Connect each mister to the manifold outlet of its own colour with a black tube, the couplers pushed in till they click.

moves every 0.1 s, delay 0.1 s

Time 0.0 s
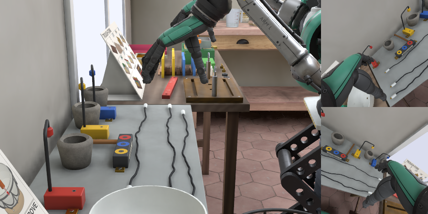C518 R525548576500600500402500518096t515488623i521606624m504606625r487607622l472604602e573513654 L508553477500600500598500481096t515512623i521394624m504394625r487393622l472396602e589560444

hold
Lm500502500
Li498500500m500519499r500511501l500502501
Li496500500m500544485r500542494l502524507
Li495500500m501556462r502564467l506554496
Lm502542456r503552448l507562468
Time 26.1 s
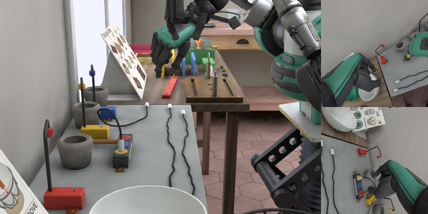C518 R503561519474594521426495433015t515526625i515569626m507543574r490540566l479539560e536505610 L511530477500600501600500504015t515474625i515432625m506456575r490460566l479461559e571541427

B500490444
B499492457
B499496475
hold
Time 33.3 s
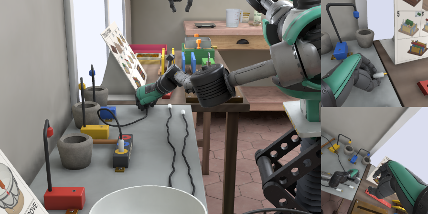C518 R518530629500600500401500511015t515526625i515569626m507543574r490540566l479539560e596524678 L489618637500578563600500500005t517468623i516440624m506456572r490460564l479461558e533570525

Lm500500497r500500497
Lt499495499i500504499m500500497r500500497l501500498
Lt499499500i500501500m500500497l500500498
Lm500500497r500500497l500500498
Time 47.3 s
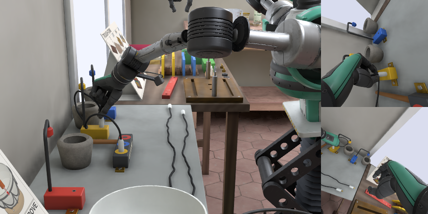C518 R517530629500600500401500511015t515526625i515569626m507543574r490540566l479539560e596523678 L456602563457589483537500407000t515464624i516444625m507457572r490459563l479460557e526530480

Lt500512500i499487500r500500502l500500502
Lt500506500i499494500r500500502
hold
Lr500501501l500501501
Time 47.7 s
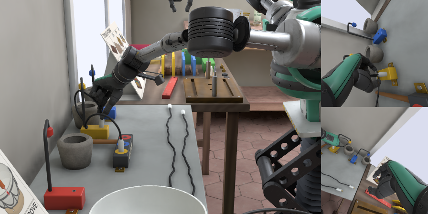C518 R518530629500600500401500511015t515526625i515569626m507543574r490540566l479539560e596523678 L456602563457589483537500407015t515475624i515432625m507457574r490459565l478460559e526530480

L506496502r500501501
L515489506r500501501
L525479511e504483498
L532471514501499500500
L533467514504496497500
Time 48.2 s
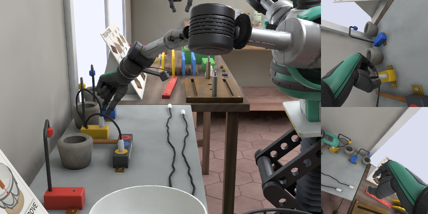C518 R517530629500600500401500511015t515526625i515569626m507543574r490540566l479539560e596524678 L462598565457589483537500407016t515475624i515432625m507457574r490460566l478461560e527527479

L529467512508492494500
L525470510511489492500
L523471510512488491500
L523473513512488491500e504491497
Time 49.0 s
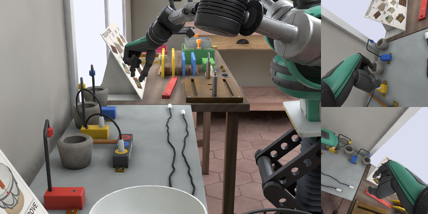C518 R518530629500600500401500511015t515526625i515569626m507543574r490540566l479539560e596524678 L486575578478598501564515425016t515475624i515432625m507457574r490460566l478461560e530518477

L520506531512488491500
L519511531512488492500
L517514530513488492500
L517515530513488492500e492514522
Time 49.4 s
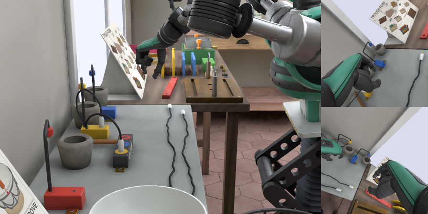C518 R517530629500600500401500511015t515526625i515569626m507543574r490540566l479539560e596524678 L495578591489598515578517440016t515475624i515432625m507457574r490460566l478461560e527522485

L516516529512487492500e493513523
L516516529512487492500
L516516530513488491500
L516518530513488491500
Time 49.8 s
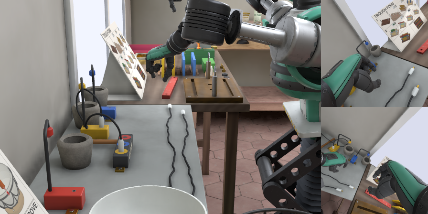C518 R518530629500600500401500511015t515526625i515569626m507543574r490540566l479539560e596524678 L502584604497595530589516458016t515475624i515432625m507457574r490460566l478461560e524529495

L515519529512488492500
L514522528512488492500e498524525
L513524527512488492500e500526524
L509528524512488492500e501530522
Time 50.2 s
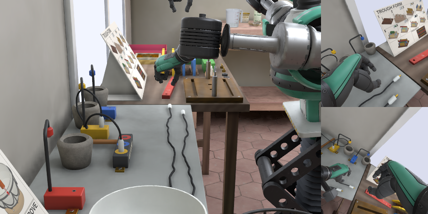C518 R517530629500600500401500511015t515526625i515569626m507543574r490540566l479539560e596524678 L508593617502589546597510477016t515475624i515432625m507457574r490460566l478461560e523540505

L505531521513487492500e503534518
L503531516511489493500e504532514
L501524511509492495500e504525510
L500516506506495497500
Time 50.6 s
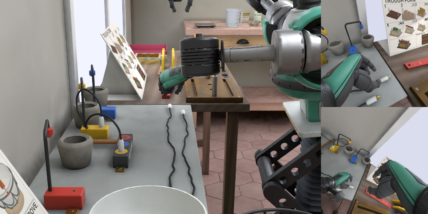C518 R517530629500600500401500511015t515526625i515569626m507543574r490540566l479539560e596524678 L511604625503580560600501494016t515475624i515432625m507457574r490460566l478461560e524552512

L500507503503497498500
hold
hold
hold
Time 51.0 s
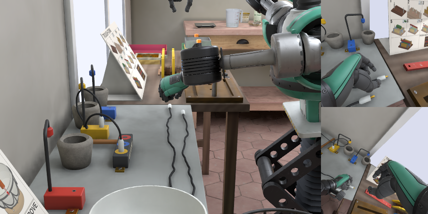C518 R518530629500600500401500511015t515526625i515569626m507543574r490540566l479539560e596524678 L511607627502577564600499497016t515475624i515432625m507457574r490460566l478461560e525554512

L499509507500502501500
L498518514499503500500e506515511
L499523513e508524510
L499522508500501500500e508527505
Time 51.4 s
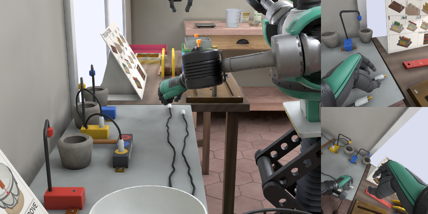C518 R517530629500600500401500511015t515526625i515569626m507543574r490540566l479539560e596523678 L510613631504578563600499495016t515475624i515432625m507457574r490460566l478461560e527560516

L500517503e507523501
L500510501e505515500
Le502507499
hold
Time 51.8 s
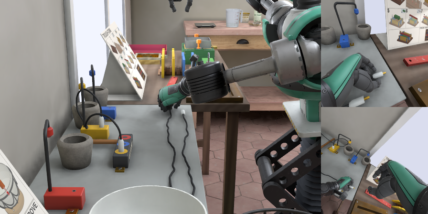C518 R518530629500600500401500511015t515526625i515569626m507543574r490540566l479539560e596524678 L510618632504577563600499494015t515474624i515432625m507457574r490460566l478461560e529567516

Li500500501
L500500500
hold
L500501499t500500501
Le503507499
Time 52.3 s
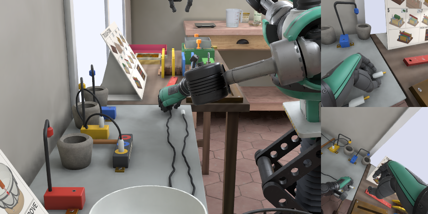C518 R518530629500600500401500511015t515526625i515569626m507543574r490540566l479539560e596524678 L510618632504577563600499494015t515474624i515432626m507457574r490460566l478461560e529567516

L500502500
Lt499500500
hold
Li500501499
Lt498500500
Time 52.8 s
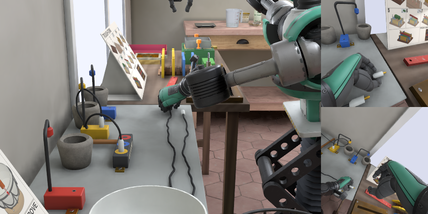C518 R518530629500600500401500511015t515526625i515569626m507543574r490540566l479539560e596523678 L510618632504577563600499494015t516474625i515432625m507457574r490460566l478461560e530568515

L501501501
Le502507500
hold
Lt498501500
hold
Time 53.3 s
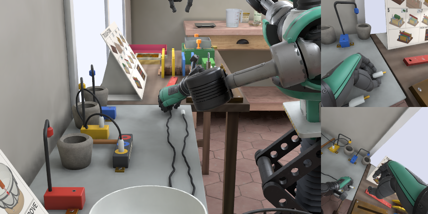C518 R518530629500600500401500511015t515526625i515569626m507543574r490540566l479539560e596524678 L510618632504577563600499494014t516474625i515433625m507457574r490460566l478461560e530570515

Li500499501
Lt499497500i500501501
Lt499495500i500504501
Lt499494500i500506500
Lt499494500i500507500
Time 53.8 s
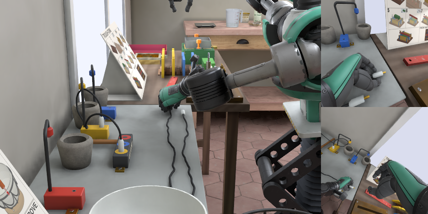C518 R518530629500600500401500511015t515526625i515569626m507543574r490540566l479539560e596524678 L510618632504577563600499494010t516471625i515435626m507457574r490460566l478461560e530570515

Lt499494499i501508499
Lt499494500i501507500
Lt499494500
Lt499494498i501505498r500499499
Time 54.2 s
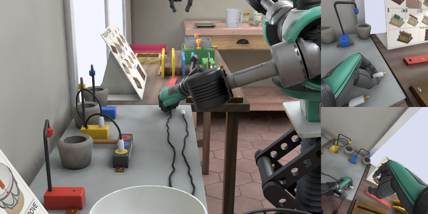C518 R518530629500600500401500511015t515526625i515569626m507543574r490540566l479539560e596524678 L510618632504577563600499494004t516467625i516441627m507457574r490460566l478461560e530570515

Lt500490496i502511496m500500497r500500497l501499498
Lt500485494i502515494
Lm500500497r500500497l501499497
Lt500485495i502515494m500500497r500500497
